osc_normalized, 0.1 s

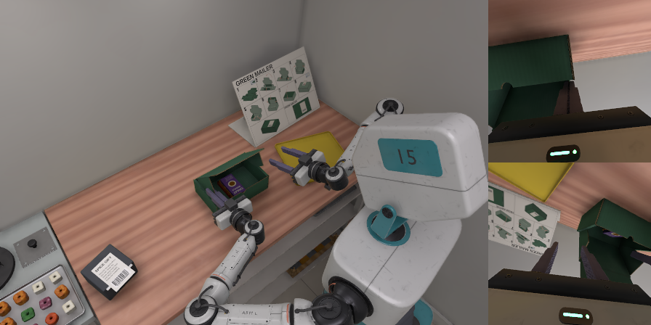R 528 -158 158, 94 -6 -34, 0 98 -19, 58. L 627 95 98, 96 -16 -21, 16 99 -1, 2. Base. Camera 2 571 1108, 47 -48 -74, -72 -69 0

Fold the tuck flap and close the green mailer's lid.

[0.039, -0.003, 0.064, -0.107, 0.094, 0.099, 0.09, 0.000, 0.000, 0.000, 0.000, 0.000, 0.000, 1.00, 0.000, 0.000, 0.000]
